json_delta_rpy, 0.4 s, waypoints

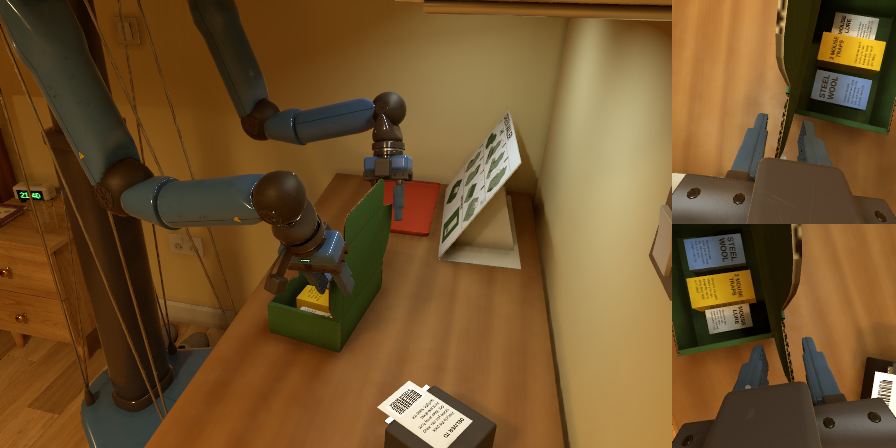R 579 -144 168, 17 44 -88, 98 1 19, 38. L 571 135 170, 20 -43 -88, -98 -8 -18, 34. Base. Camera 900 -816 679, -38 80 -47, 90 43 0

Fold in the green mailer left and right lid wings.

{"right": {"position": {"x": -0.9, "y": 0.2, "z": -0.2}, "rotation": {"roll": 0.0, "pitch": 0.0, "yaw": -0.1}, "grip": 0.28}, "left": {"position": {"x": -0.2, "y": 0.0, "z": -0.4}, "rotation": {"roll": 0.0, "pitch": 0.0, "yaw": 0.1}, "grip": 0.24}, "base": {"forward": 0.0, "left": 0.1, "turn_left": 0.0}}
